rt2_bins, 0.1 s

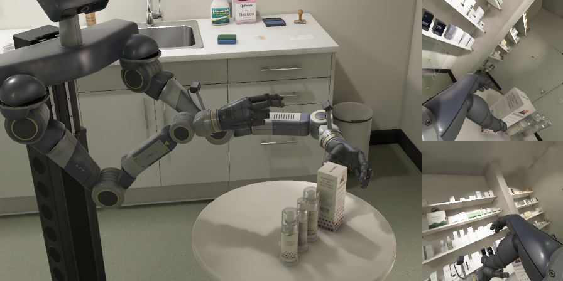R 578 195 1242, 48 86 -15, 73 -30 62, 64, tips 15 8 125, 24 86 126, 6 87 125, -10 40 67, -22 39 60. L 762 258 1075, 26 -94 -21, -96 -27 0, 90, tips 15 6 124, 21 -99 125, 4 -100 125, -12 -100 122, -28 -100 105. Camera 1377 -987 1879, -58 68 -46, 77 64 -3

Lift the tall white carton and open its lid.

0 128 128 128 128 128 128 85 128 128 128 128 128 128 128 128 128 128 128 128 128 128 128 129 121 127 128 128 125 42 128 126 128 128 130 128 128 132 128 128 130 128 128 131 129
